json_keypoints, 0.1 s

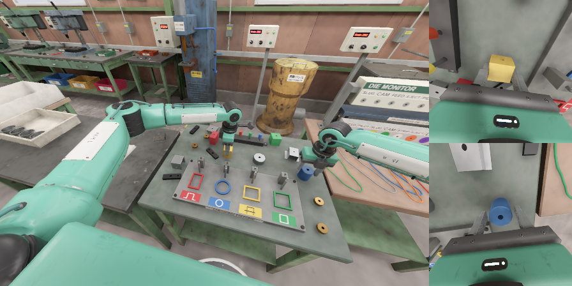R 585 -281 41, 0 0 -100, 0 -100 0, 64. L 638 73 41, -1 0 -100, -100 -4 1, 50. Base. Camera 136 19 556, 70 17 -69, 24 -97 0
{"right": {"points": [584.6, -281.2, 161.4, 584.5, -238.8, 41.6, 584.5, -322.5, 41.2]}, "left": {"points": [638.5, 73.5, 161.3, 602.8, 71.3, 41.6, 672.5, 74.4, 41.1]}, "base": [0.0, 0.0, 0.000]}

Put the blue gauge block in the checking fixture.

{"right": {"points": [585.4, -281.0, 161.2, 585.5, -258.5, 41.4, 585.1, -302.2, 41.1]}, "left": {"points": [638.3, 73.0, 161.3, 607.8, 71.4, 41.5, 667.7, 74.0, 41.1]}, "base": [0.1, 0.1, 0.000]}
